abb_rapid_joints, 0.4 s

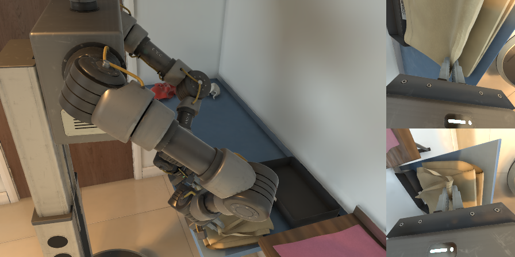R joints 61 21 -146 107 21 -71 25, 401 -167 63, 61 8 -79, -78 -9 -62, 10. L joints 57 -15 -135 87 -84 -62 136, 377 34 63, 61 8 -79, -78 -10 -61, 8. Torso joints 928. Base. Camera 126 -832 924, 20 81 -56, 98 -21 5
T_ROB_R: MoveAbsJ [61.5,21.4,-146.2,106.8,21.2,-71.3,25.2], vmax, fine, tool0;
T_ROB_R: g_MoveTo 9.6;
T_ROB_L: MoveAbsJ [57.3,-15.2,-134.6,87.1,-84.0,-61.7,135.5], vmax, fine, tool0;
T_ROB_L: g_MoveTo 7.8;
Set_torso [928.4];
Set_base [0.0,0.0,0.0];

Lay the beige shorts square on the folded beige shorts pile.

T_ROB_R: MoveAbsJ [60.3,22.2,-145.2,106.8,22.2,-71.3,22.9], vmax, fine, tool0;
T_ROB_R: g_MoveTo 5.2;
T_ROB_L: MoveAbsJ [56.9,-15.3,-134.9,87.1,-83.9,-62.1,135.6], vmax, fine, tool0;
T_ROB_L: g_MoveTo 4.1;
